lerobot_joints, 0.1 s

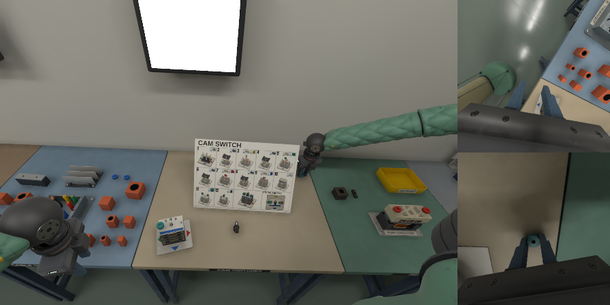R joints 87 92 -124 110 -105 55 -126, 476 -665 899, 0 0 -100, -52 -85 0, 24. L joints 97 53 -112 121 -95 74 -52, 648 220 1102, 0 0 -100, 87 -50 0, 33. Torso joints 874. Base. Camera 274 112 1681, 49 -54 -69, -70 -71 5
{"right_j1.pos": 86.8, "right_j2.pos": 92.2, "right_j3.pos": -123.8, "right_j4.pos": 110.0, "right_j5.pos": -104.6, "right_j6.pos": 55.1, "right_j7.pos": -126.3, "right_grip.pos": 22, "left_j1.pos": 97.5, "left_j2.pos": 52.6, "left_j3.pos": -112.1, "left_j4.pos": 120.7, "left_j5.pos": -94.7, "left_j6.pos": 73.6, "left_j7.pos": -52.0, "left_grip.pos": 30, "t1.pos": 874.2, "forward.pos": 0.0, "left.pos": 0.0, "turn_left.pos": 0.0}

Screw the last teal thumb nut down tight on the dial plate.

{"right_j1.pos": 87.2, "right_j2.pos": 93.9, "right_j3.pos": -122.3, "right_j4.pos": 112.5, "right_j5.pos": -105.1, "right_j6.pos": 57.5, "right_j7.pos": -128.2, "right_grip.pos": 17, "left_j1.pos": 97.5, "left_j2.pos": 52.7, "left_j3.pos": -112.1, "left_j4.pos": 120.7, "left_j5.pos": -94.7, "left_j6.pos": 73.6, "left_j7.pos": -52.0, "left_grip.pos": 30, "t1.pos": 874.2, "forward.pos": 0.0, "left.pos": 0.0, "turn_left.pos": 0.0}
